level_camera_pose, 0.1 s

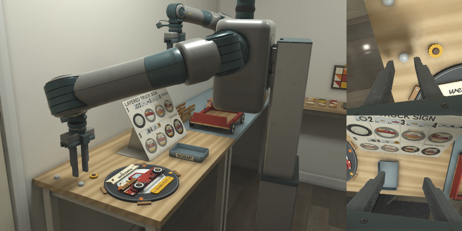R 10 226 1545, -1 100 0, 50 1 86, 75. L -349 573 1114, 0 100 0, 51 0 86, 39. Base. Camera 636, 1 29 96, 100 -2 0
R502557636499600500550501586075 L413643528500600500551500586039 B500500500

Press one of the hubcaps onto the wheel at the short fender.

R507546652500600500541500591075
